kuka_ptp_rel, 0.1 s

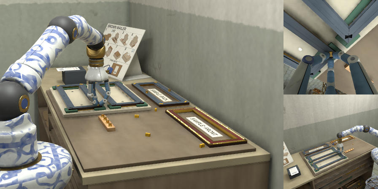R joints -50 56 12 54 -10 71 139, 407 508 57, 0 0 -100, 19 -98 0, 9, tips 0 -13 146, 13 7 146, -9 6 146. Torso joints 518. Base. Camera 47 -1295 554, 28 93 -25, 96 -29 0

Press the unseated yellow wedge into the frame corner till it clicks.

PTP_REL {A1 0.11, A2 0.57, A3 -0.05, A4 -1.52, A5 0.02, A6 0.91, A7 -0.41}
GRIP(1.0)
